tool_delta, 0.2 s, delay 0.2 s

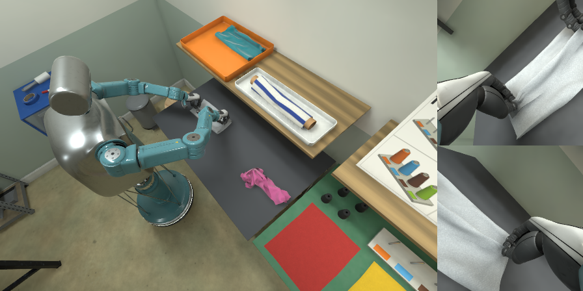R -111 1040 767, 0 100 0, 75 0 66, 0, tips 17 42 123, 22 55 125, 4 50 123. L -285 1044 917, -1 100 0, -75 -1 -66, 0, tips 15 -44 122, 19 -58 125, 5 -55 124. Base. Camera 1073, -11 86 50, 99 13 0

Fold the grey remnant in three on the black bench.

R500501499t502527486i498481491m500496497 L500497497500500500500t503476488i501519492m500507496 B500500500
